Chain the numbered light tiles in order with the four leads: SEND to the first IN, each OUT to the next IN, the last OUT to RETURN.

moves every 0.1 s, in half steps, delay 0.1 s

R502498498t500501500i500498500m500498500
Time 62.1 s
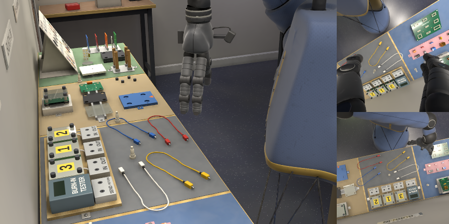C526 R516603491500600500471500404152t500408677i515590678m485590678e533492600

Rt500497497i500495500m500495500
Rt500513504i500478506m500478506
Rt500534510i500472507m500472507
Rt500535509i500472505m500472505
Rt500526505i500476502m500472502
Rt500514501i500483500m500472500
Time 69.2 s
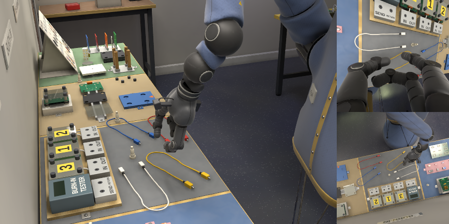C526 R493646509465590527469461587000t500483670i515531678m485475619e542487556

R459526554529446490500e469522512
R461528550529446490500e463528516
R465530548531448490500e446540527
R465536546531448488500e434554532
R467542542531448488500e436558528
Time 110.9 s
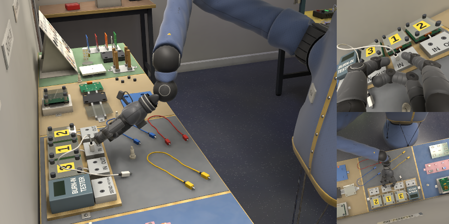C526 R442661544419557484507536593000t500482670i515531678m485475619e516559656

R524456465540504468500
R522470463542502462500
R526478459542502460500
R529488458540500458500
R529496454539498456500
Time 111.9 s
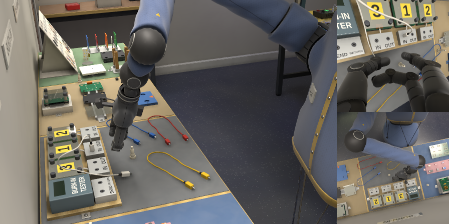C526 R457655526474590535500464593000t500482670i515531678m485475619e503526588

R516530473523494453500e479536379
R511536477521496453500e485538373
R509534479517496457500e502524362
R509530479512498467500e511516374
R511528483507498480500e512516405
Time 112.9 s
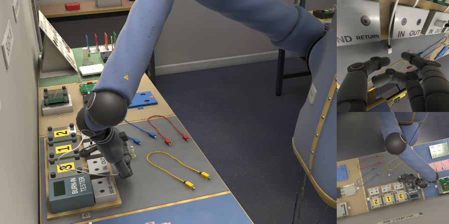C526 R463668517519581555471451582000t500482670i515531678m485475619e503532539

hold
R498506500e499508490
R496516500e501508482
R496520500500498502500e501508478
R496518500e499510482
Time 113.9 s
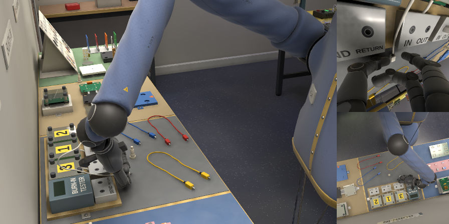C526 R461676518518581555471451582000t500482670i515531678m485475619e503535535

hold
hold
R502484498
R502474498
R504480498
hold
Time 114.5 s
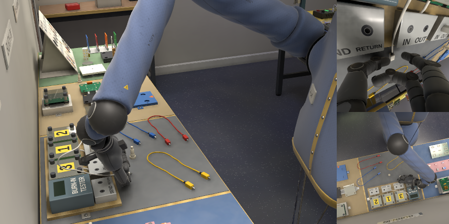C526 R461674518518581555471451582000t500482670i515531678m485475619e504533535

R500504500
R500512500
R502518498
R502520498
R502512498
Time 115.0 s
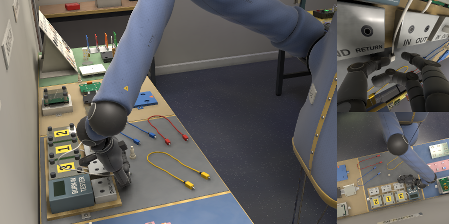C526 R461676518518581555471451582000t500482670i515531678m485475619e503535535

Rt500501499
Rt500501496
R502502500502500500500t500498497
Rt500501498i500490500
R502500500t500506502i500482498
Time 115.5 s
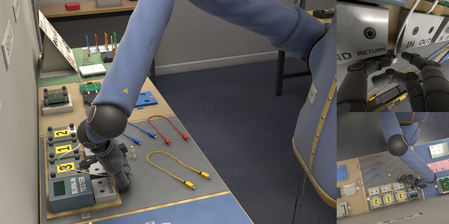C526 R461677518518581555470451582000t500485665i515531678m485475619e502536535

Rt500517501i500481497
Ri500481496
Ri500481494
Ri500478492
hold
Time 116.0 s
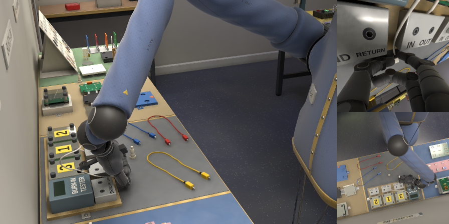C526 R461678518518581556471451582000t500494670i515519679m485475619e502536535

hold
Rt500510495i500480492
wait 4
R502498500
hold
R502498500
hold
hold
hold
R502488500
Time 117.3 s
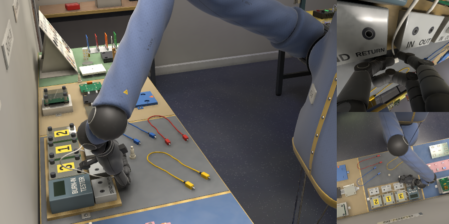C526 R461678518518581556471451582000t500493670i515518679m485475619e502536535

R502478500
R502468498
R502464498
R502474500
R502490500
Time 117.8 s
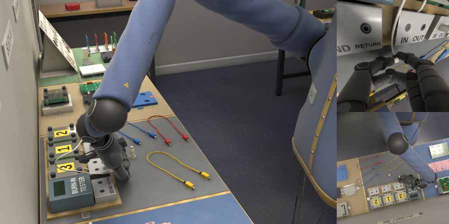C526 R461672518518581555471451582000t500493671i515518679m485475619e504532535

hold
hold
hold
hold
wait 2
R502480494495500514500
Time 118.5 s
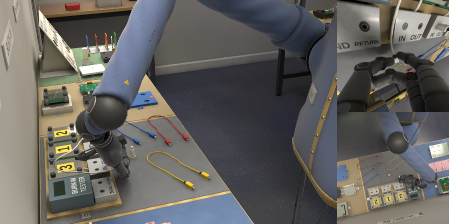C526 R461671518518581556471451582000t500493671i515518679m485475619e505531535

R503462490490500529500
R503450482483502543500
R502452472479504551500
R500454464475504555500
R498458458471504554500e526452566
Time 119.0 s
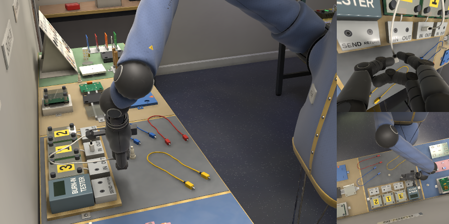C526 R460661513489589544489455588000t500493671i515518679m485475619e509519550

R497460456467504552500e523460557
R495464456465504550500e517472547
R491472453463502550500e510484537
R489478449461500548500e502496526
R485488449457500546500e493508516
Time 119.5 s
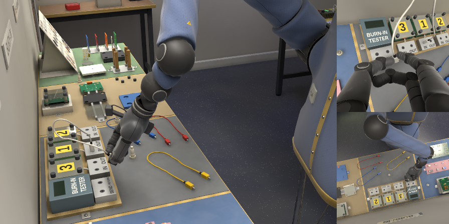C526 R457652500446583517508485599000t500493671i515518679m485475619e516508564

R483498451457500544500
R486516459460498538500
R490534469466496532500
R495546482479498519500
R501546490494498508500
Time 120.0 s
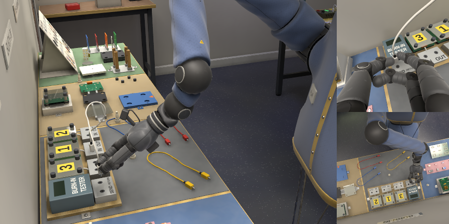C526 R452654489422562491507522597000t500493671i515518679m485475619e511514563

R502530496
R502508498500500502500
hold
hold
hold
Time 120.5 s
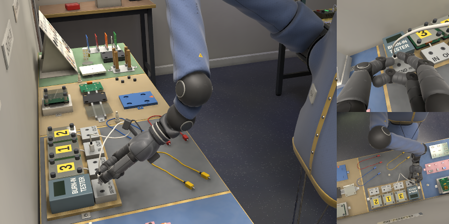C526 R452660488420559489505526597000t500493671i515518679m485475619e507520560

hold
hold
hold
hold
hold
R502500500
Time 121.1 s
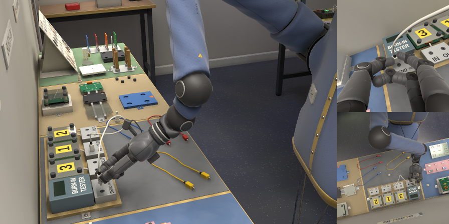C526 R452660488420559489505525597000t500493671i515518679m485475619e507520560

R502512502e492510496
R502524504
R502522502
R502514500
R504508498e486520507
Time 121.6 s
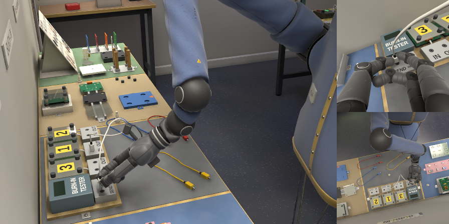C526 R452664489420559489505525597000t500493671i515518679m485475619e505522558

R504510498e479530517
R502510498e477534521
R500510500e477534521
R500510500e483526513
R502510498e490518505
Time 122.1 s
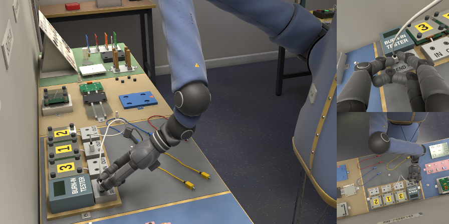C526 R452667489420559489505525597000t500493671i515518679m485475619e501528561

hold
hold
hold
R500498500
R500496498
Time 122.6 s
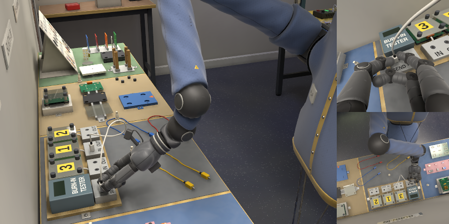C526 R452668489420559489505525597000t500493671i515518679m485475619e500530561

R500496498
hold
hold
Rt500480503i500514500
Rt500485500i500511498
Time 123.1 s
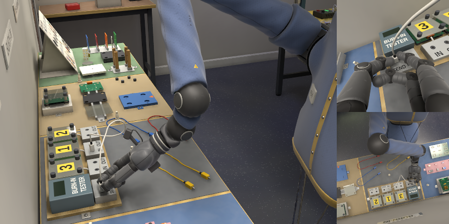C526 R452668489420559489505525597000t500493671i515518679m485475619e501529562

Rt500485499i500511497
Ri500510499
Rt500502499i500505501
Rt500505500i500502502
Rt500505500i500499501
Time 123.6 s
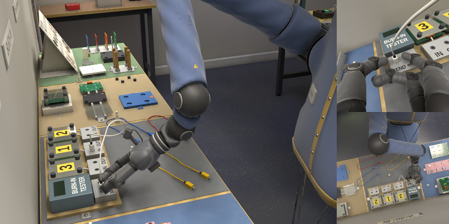C526 R452668489420559489505525597004t500477670i515532677m485475619e501529562

hold
hold
R523480509i500499500
R547462525498502498500
R568448542493504488500e528450570
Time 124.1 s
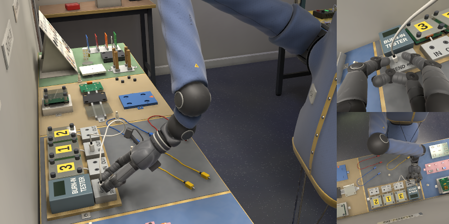C526 R453667489420559489505525597000t500482670i515531678m485475619e501528562

R577446557485508475500e537444620
R567452558480512467500e544446641
R553464551478514463500e541468651
R545470551480514463500
R537474558482514461500
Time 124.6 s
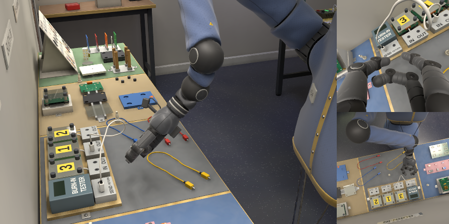C526 R472654504434573486521536591000t500482670i515531678m485475619e512513590

R530476564482516459500
R524482572482518457500e543530659
R513488579485520455500e545538649
R505492586487522453500e544550639
R496496596487526449500e543556623
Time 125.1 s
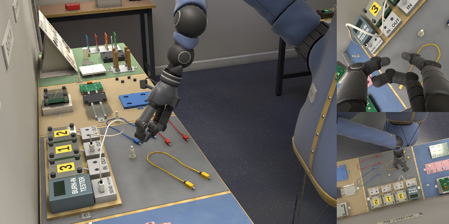C526 R479650520458589481546539580000t500482670i515531678m485475619e524518632

R492500602489530445500e538554606
R490502604493530446500e523560583
R490504606497530444500e510560563
R490506606501530444500e495568548
R490510604505530444500e482564529
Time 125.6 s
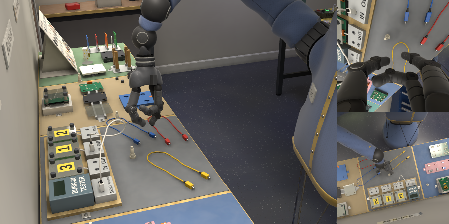C526 R479650550503597477581511558000t500482670i515531678m485475619e533533659

R490524600509528444500
R493536594513526447500
R494550576515524451500
R495556556514520459500e439514440
R496554538512512471500e449510445
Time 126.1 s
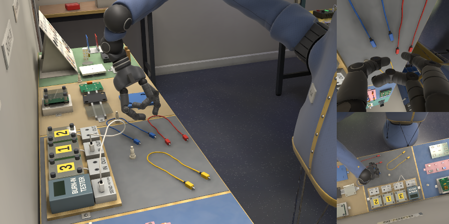C526 R477658577544587477587465534000t500482670i515531678m485475619e526545659

R501542522509506484500e462516464
R503524510504502494500
hold
hold
hold
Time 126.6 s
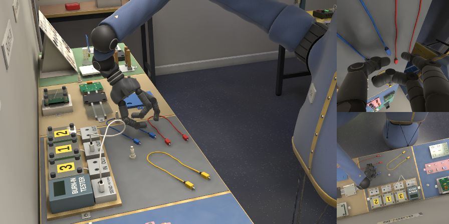C526 R477668583555581478583451526000t500482670i515531678m485475619e519547652

hold
hold
R500496498
hold
hold
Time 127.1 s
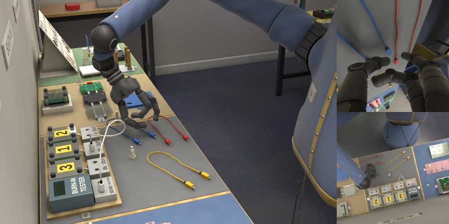C526 R477668583555581479583451526000t500482670i515531678m485475619e518547652

R502500496
R504512494
R506524492
R506528492502500500500
R506528492
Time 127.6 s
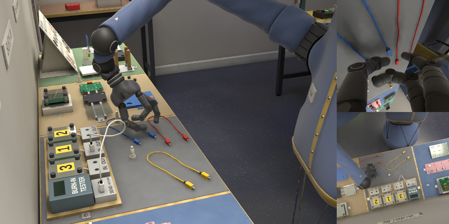C526 R477671582555581479583451526000t500482670i515531678m485475619e517549652

R506526494
R504522498
R502516500
R502510498t500501499
R504510498t500501496
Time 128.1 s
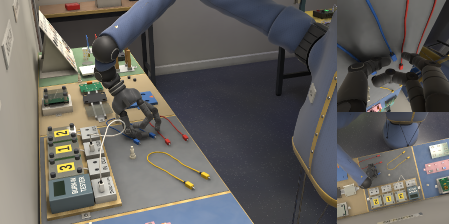C526 R478677581555581480583451526000t500484669i515531678m485475619e515553652

Rt500498497
Rt500495497
Rt500495497
Rt500495501i500490500
Rt500504505i500482498
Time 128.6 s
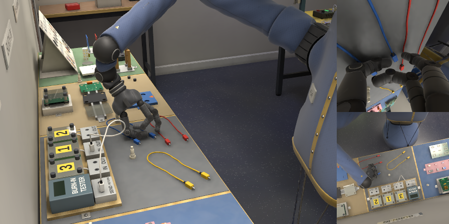C526 R478678581554582479583452526000t500486663i515531678m485475619e516554653

Rt500512507i500482498
Ri500482496
Ri500481495
Ri500479493
hold
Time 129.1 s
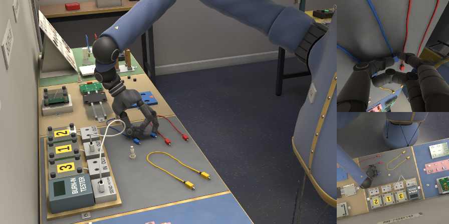C526 R478678581554582479583451526000t500493670i515519679m485475619e515554653

Rt500506498
Ri500481493
hold
hold
R506494498
